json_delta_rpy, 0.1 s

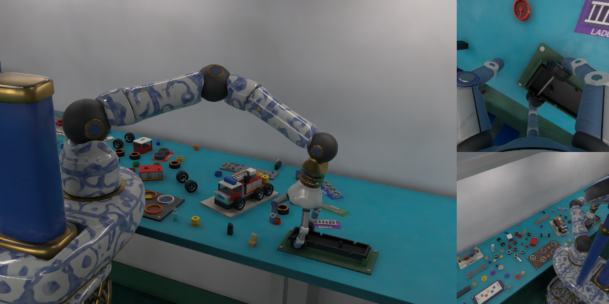R 268 -473 44, 3 22 -98, -10 -97 -22, 104, tips 0 -60 147, 52 30 146, -52 30 147. Base. Camera -916 -679 757, 88 29 -39, 33 -95 2

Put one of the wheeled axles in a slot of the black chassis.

{"arm": {"grip": 0.72}}
